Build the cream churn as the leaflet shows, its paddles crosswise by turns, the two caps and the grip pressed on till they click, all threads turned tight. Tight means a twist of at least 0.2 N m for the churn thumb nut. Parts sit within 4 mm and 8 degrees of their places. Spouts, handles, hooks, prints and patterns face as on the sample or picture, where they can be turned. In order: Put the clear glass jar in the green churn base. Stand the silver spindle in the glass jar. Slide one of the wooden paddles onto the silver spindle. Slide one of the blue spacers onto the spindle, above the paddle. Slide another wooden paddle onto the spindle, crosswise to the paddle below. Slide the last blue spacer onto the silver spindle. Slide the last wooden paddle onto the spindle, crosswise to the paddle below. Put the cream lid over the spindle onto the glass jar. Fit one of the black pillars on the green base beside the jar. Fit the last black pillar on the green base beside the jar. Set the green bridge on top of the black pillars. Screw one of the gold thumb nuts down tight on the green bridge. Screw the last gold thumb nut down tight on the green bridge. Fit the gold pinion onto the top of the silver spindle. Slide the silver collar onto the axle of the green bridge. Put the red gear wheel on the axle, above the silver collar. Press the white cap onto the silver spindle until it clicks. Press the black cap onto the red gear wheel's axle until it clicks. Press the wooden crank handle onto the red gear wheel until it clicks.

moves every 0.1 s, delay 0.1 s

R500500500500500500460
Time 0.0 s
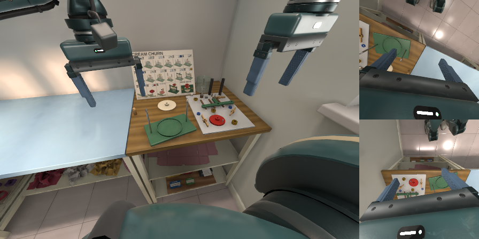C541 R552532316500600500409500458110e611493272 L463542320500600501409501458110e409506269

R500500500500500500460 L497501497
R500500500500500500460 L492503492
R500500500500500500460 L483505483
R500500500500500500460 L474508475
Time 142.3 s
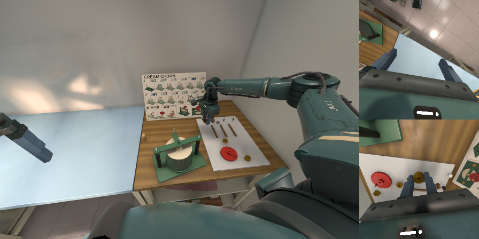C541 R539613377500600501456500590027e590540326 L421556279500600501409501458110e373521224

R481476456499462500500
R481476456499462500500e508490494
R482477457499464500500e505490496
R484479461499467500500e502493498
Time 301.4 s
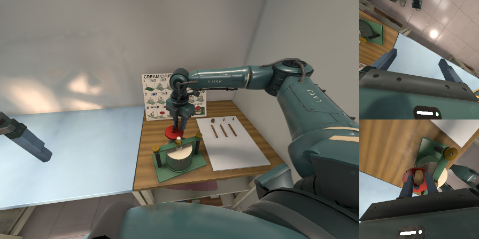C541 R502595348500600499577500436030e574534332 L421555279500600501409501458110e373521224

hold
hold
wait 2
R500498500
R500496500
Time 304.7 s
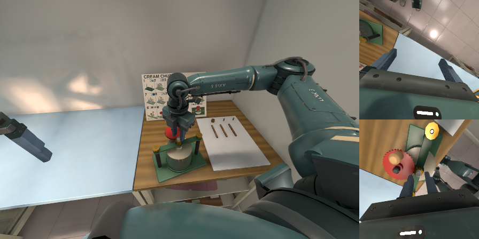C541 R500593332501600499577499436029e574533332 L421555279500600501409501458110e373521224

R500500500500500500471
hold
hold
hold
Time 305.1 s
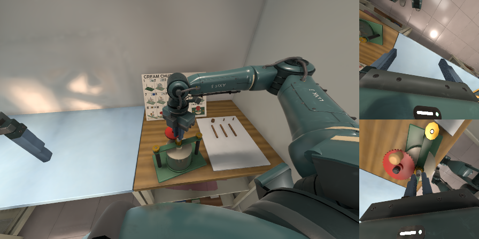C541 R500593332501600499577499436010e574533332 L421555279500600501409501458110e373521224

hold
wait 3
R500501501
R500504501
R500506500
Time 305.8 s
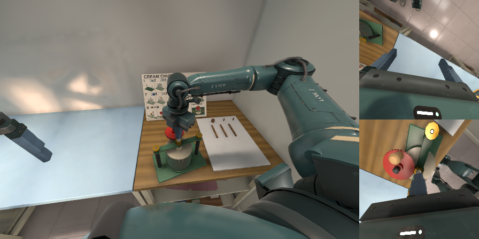C541 R500593332501600499577499436000e574533332 L421555279500600501409501458110e373521224

R500507500
R500508500
R501511499
R501514499
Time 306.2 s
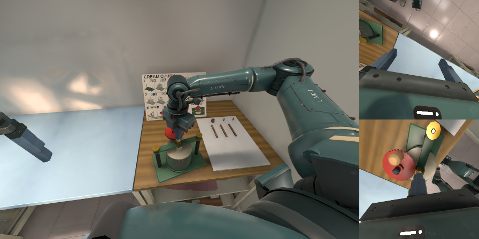C541 R500594333500600500577500436000e574534333 L421555279500600501409501458110e373521224

R501517500
R501518500
hold
hold
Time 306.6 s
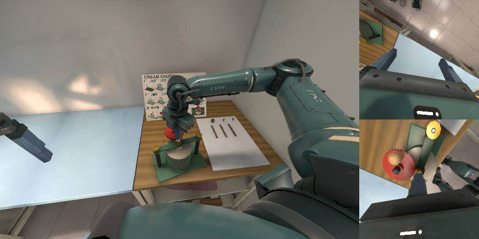C540 R500594333500600501577501436000e574534333 L421555279500600501409501458110e372521224

R502510500
R502502500
R501493500e502492499
R500487499e501490499
R500487499
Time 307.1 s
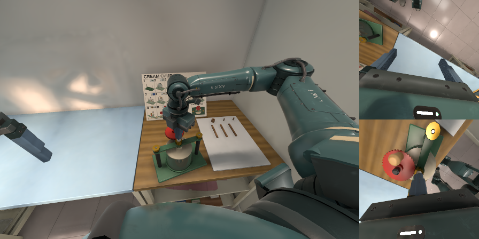C541 R500593332501600499577499436000e574533332 L421555279500600501409501458110e373521223

hold
hold
hold
R500493500500500500540
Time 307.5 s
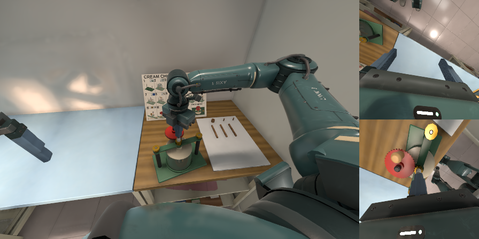C541 R500590332501600499577499436000e575531332 L421555279500600501409501458110e373521224

R502486501500500500540
R510477503500500500540
R519474506500500500540
R532478510500500500540
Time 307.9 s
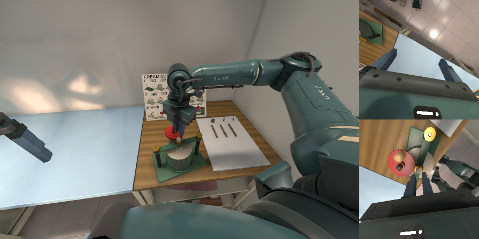C541 R502585332500600499577499436020e576529331 L421556279500600501409501458110e373521224

R542488513
R547495514
R548497514
R545497513
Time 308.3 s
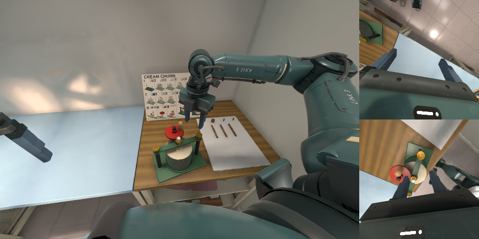C541 R518579337500600499577500436056e591530324 L421555279500600501409501458110e373521224

R540498512
R530499510
R520499507
R510500503
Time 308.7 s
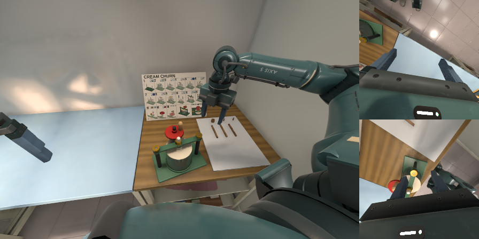C541 R534578342500600499577500436060e603533316 L421555279500600501409501458110e372521224

hold
R500500500
hold
hold
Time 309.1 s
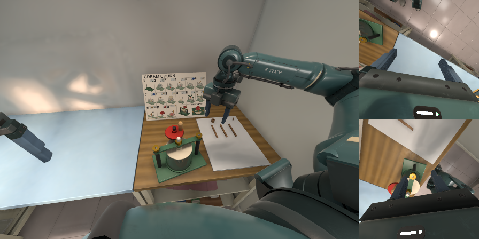C541 R537578343500600499577499436060e605533314 L421555279500600501409501458110e373521224

hold
hold
hold
hold
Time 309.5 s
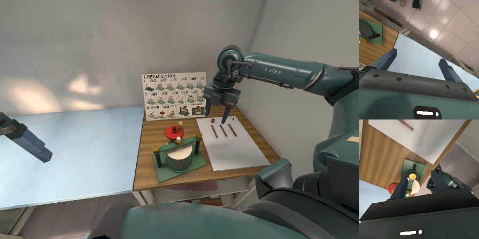C541 R537578343500600499577499436060e605533314 L421555279500600501409501458110e373521224

hold
hold
hold
hold
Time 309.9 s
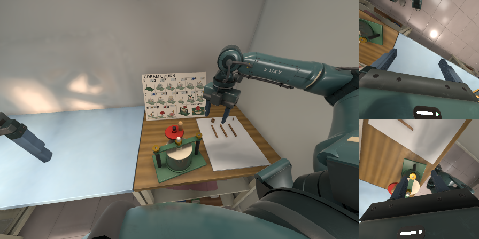C541 R537578343500600499577499436060e605533314 L421555279500600501409501458110e373521224

done
